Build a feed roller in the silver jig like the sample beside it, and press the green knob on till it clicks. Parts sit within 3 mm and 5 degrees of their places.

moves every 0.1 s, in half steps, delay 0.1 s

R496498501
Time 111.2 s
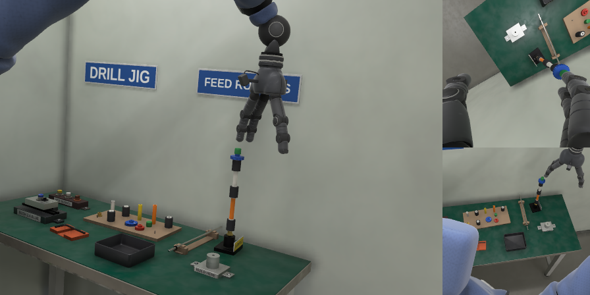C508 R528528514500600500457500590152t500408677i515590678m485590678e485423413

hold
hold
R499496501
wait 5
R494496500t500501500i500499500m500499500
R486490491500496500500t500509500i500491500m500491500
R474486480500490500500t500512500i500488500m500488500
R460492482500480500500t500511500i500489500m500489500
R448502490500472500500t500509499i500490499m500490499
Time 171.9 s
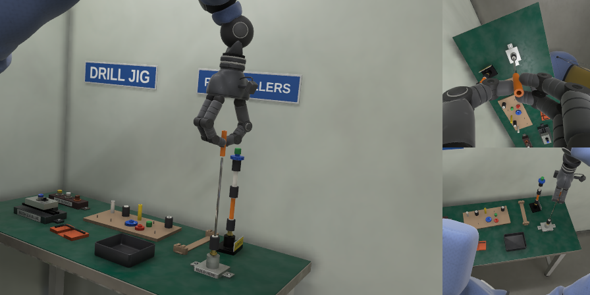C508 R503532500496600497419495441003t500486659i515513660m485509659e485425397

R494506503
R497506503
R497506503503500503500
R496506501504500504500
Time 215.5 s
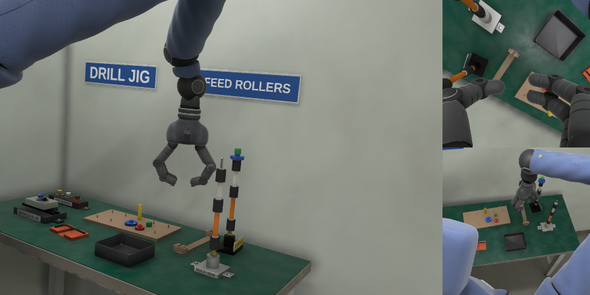C508 R476567535500600500400500493036t500470659i515528660m485528660e494438440

R426554559500464500500e495526590
R426552559500466500500e491528592
R426552559500468500500e488530591
R426552559501468501500e486532588
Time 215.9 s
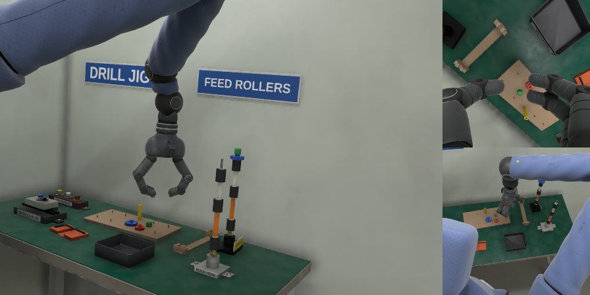C508 R461580548500600498406500467036t500470659i515528660m485528660e491443461

R428554557503470500500
R429556556503472500500
R435558551503474500500
R457554536503482500500
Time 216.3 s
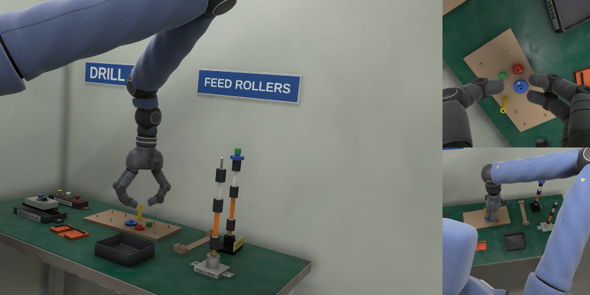C508 R445592561500600499416499446036t500470659i515528660m485528660e487451480

R476546519503492500500e498532534
R490524507
R497506500
hold
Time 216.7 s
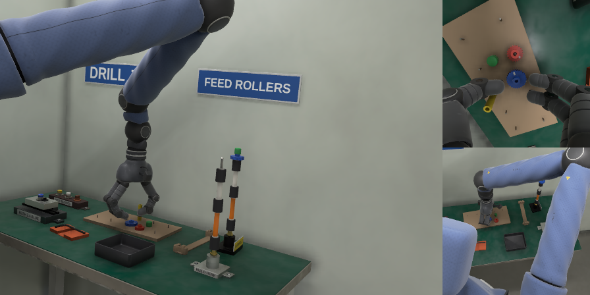C508 R441601565500600500419500441036t500470659i515528660m485528660e486455485

hold
hold
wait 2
R499498499
hold
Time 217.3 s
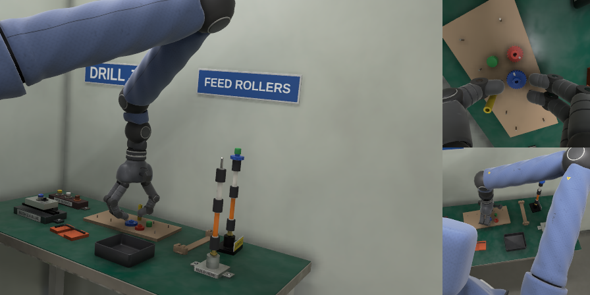C508 R441601564500600500419500441036t500470659i515528660m485528660e486455485

hold
R499498501
hold
R499504501
R496514501
R496522501499498499500t500502499i500499499m500499499
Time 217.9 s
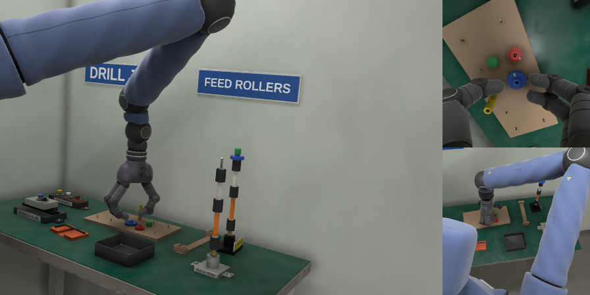C508 R441602564500600500419500441036t500470659i515528660m485528660e487456485

R499520501t500504498i500497499m500497499
R499512501t500502499i500499500m500499500
Rt500503499i500498499m500498499
R496500501t500504499i500496499m500496499
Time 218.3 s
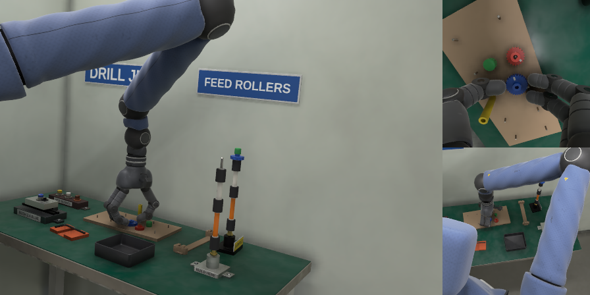C508 R441606564500600500419500441032t500473658i515527660m485527660e487458487

Rt500502501i500496501m500496501
Rt500502501i500496501m500496501
Rt500497501i500496501m500496501
Rt500499500i500499500m500499500
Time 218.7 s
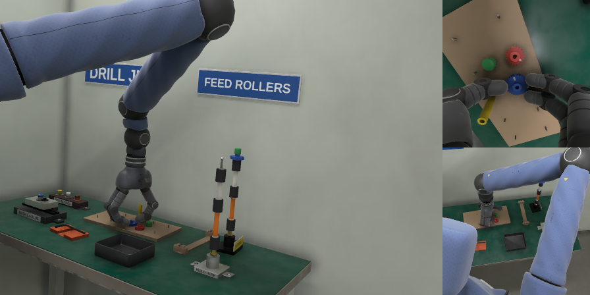C508 R441606564500600500419500441025t500475658i515523660m485523660e487458487

Rt500502499i500499499m500498499
Rt500506498i500497498m500497498
Rt500506498i500496498m500496498
Rt500505499i500496499
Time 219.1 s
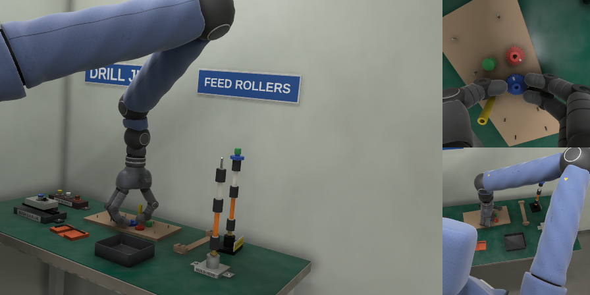C508 R441606564500600500419500441025t500475658i515522660m485522660e487458487

hold
hold
R500478500500502500500
R503456494500506500500
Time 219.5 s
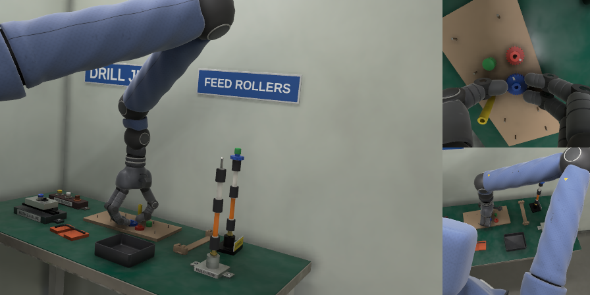C508 R441605564500600500419500441024t500475659i515522660m485522660e487458487

R512444484500518500500
R523444474500528500500e513470448
R527446470500534500500e516472443
R529448466499536501500t500505497i500496498e517476441
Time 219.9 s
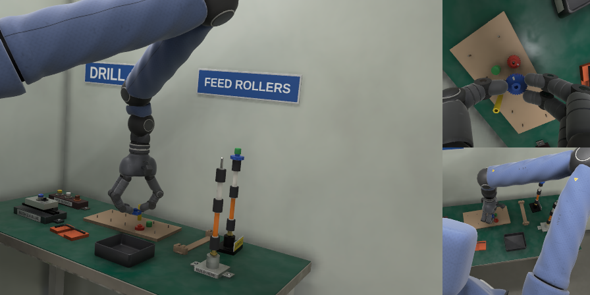C508 R446592559501600501410501457024t500475659i515522660m485522660e489450476

R529450466499536501500t500506497i500495498e519480440
R529452466500536500500m500495498e516484443
R530454468500538500500e514482441
R529454466499538501500
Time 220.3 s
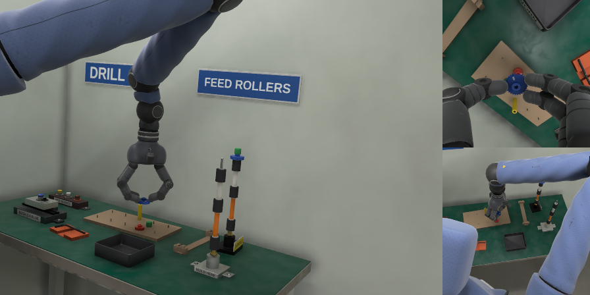C508 R452583552500600501402500481024t500475659i515522660m485522660e492447466

R527456467499536501500
R528456469499536501500
R528456469499538501500
R527458467499538501500e506484444
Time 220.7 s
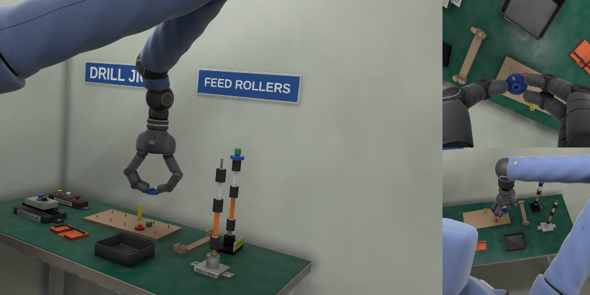C508 R459572544499600501401499513024t500475659i515522660m485522660e495442449

R527460467499536501500
R526458469499536499500
R527460470499536499500
R526462472499536501500
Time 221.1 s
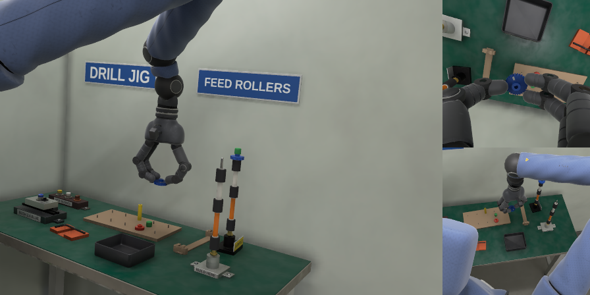C508 R466564537499600502408499540024t500475659i515522660m485522660e495439438

R524462473499536501500
R524462473500538500500e498488456
R524462473497538500500
R524464473497536500500
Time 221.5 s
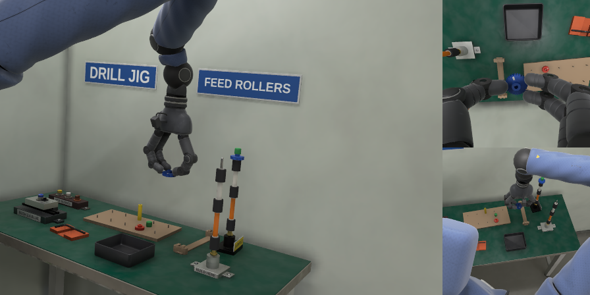C508 R471557531499600502421498562024t500475659i515522660m485522660e495437430

R521466476500536500500
R523466474500538500500
R521468476497538500500
R520470477497536500500e496494469
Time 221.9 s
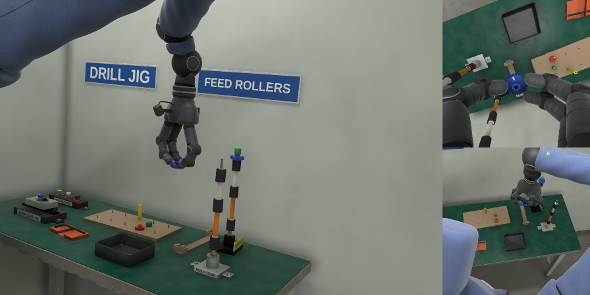C508 R476550525499600502442498582024t500475659i515522660m485522660e495436420

R518470478500536500500e495494467
R520472477500536500500e483478467
R521472476497536500500e476466473
R521474476497536500500e483478472
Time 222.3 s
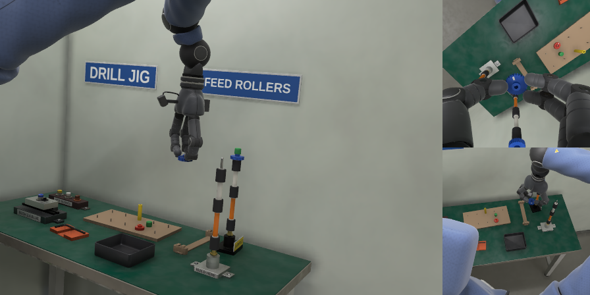C508 R482543519499600501470498595024t500475659i515522660m485522660e491430412

R522476477499536499500e494494470
R522478477500538500500t500507496m500496499e499502469
R521478478500538500500e499502472
R521480478497536500500e487486477
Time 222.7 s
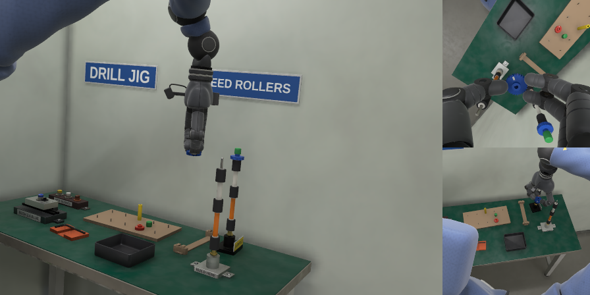C508 R487539514499600502495498600024t500475659i515522661m485522660e490429407

R521482478497536500500e478474479
R521482478499536499500e484482477
R522482477499536499500e496498474
R525484477500538500500e501506475
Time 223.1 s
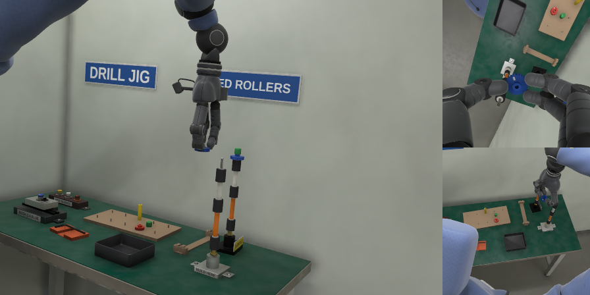C508 R493535509500600501526499597024t500476659i515522661m485522661e486425401

R524486479500538500500
R522486477499536499500
R521488478497536500500e495498483
R522488480497536500500e482480486
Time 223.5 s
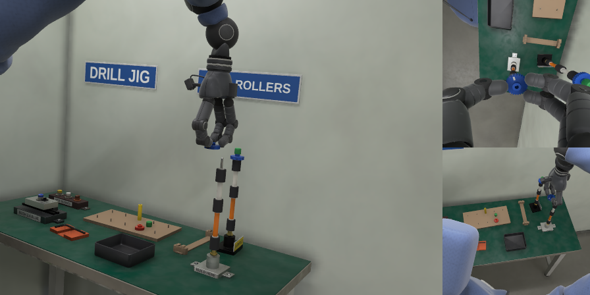C508 R499533503500600501552500585024t500476659i515522661m485522661e486426396

R524490479499536499500e482482484
R522492477499536499500e494498478
R524498476499536499500e505512479
R522502477499532499500e507514481
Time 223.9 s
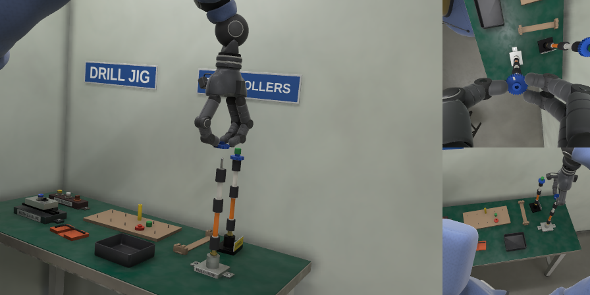C508 R504532498500600500574500567024t500476659i515522661m485522661e483424392

R515512484500520500500e508516485
R508518490500510500500
R503512497
R500504500
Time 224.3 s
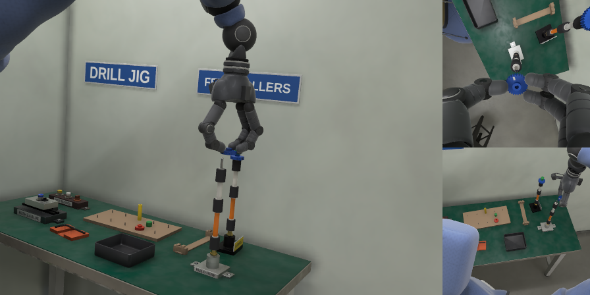C508 R507535495500600500580500559024t500476659i515522661m485522661e484426390

hold
Rt500506497i500494497m500495498
hold
R496498501500502500500
hold
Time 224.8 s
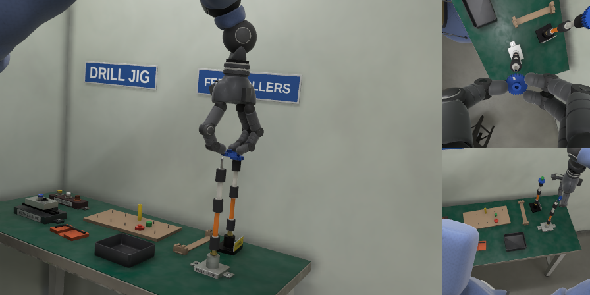C508 R507535495500600500580500559024t500476659i515522661m485522661e485427390

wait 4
R496496501
hold
hold
hold
R496498504
R493498507
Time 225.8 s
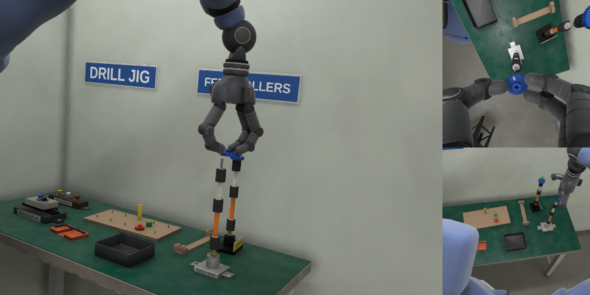C508 R507535495500600500581500559024t500476659i515522661m485522661e485427390

R491500508
R490500509
R490500509
R490500509
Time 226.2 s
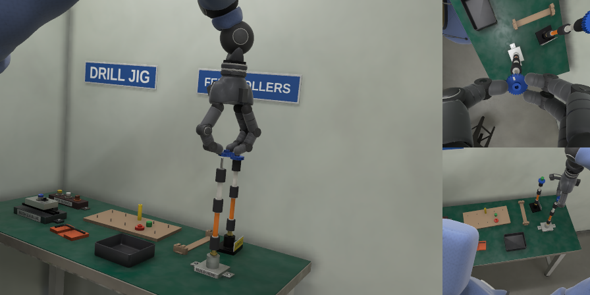C508 R506536497500600500581500559024t500476659i515522661m485522661e485427391

R488500508
R488502508
R490502509
R493502507
